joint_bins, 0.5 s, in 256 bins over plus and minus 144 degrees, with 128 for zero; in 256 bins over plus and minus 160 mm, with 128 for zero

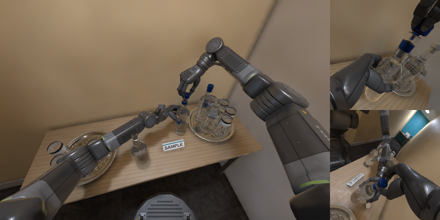R joints 82 20 -68 46 117 -99 -87, 534 -106 310, -6 13 -99, -46 87 14, 24, tips 15 27 124, 23 67 125, 6 65 125, -10 43 56, -22 42 51. L joints 42 17 -61 76 62 -21 51, 529 -102 150, -9 -87 -48, -99 11 -1, 65, tips 19 -5 125, 22 -85 125, 5 -85 125, -12 -84 122, -27 -83 109. Torso joints 348. Base. Head 0 47. Camera 75 -1 699, 67 0 -74, 0 -100 0

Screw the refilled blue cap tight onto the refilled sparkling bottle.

127 128 128 128 128 128 128 24 128 128 128 128 128 128 128 128 128 128 128 128 128 128 128 128 128 128 128 128 128 128 134 126 128 128 128 128 128 128 128 128 128 129 128 128 128 128 128 128 128 128 128 128
